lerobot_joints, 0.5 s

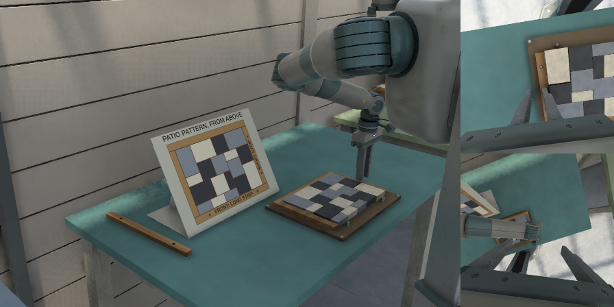R joints 107 38 -84 117 -71 98 -99, 498 -160 1358, 0 0 -100, 0 -100 0, 128. L joints 72 -3 -110 83 -106 69 -62, 502 -125 925, 0 0 -100, -45 89 0, 28. Torso joints 939. Base. Camera -786 847 1628, 87 -32 -38, -35 -94 1
{"right_j1.pos": 107.0, "right_j2.pos": 38.4, "right_j3.pos": -84.3, "right_j4.pos": 117.2, "right_j5.pos": -70.6, "right_j6.pos": 98.1, "right_j7.pos": -99.1, "right_grip.pos": 100, "left_j1.pos": 72.5, "left_j2.pos": -2.7, "left_j3.pos": -110.5, "left_j4.pos": 82.6, "left_j5.pos": -106.2, "left_j6.pos": 69.2, "left_j7.pos": -61.6, "left_grip.pos": 22, "t1.pos": 938.5, "forward.pos": 0.0, "left.pos": 0.0, "turn_left.pos": 0.0}

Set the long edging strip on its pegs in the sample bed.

{"right_j1.pos": 107.0, "right_j2.pos": 38.4, "right_j3.pos": -84.3, "right_j4.pos": 117.2, "right_j5.pos": -70.6, "right_j6.pos": 98.1, "right_j7.pos": -99.1, "right_grip.pos": 100, "left_j1.pos": 71.8, "left_j2.pos": -2.8, "left_j3.pos": -110.8, "left_j4.pos": 81.9, "left_j5.pos": -106.7, "left_j6.pos": 68.6, "left_j7.pos": -61.8, "left_grip.pos": 22, "t1.pos": 938.5, "forward.pos": -0.1, "left.pos": 0.0, "turn_left.pos": 0.0}
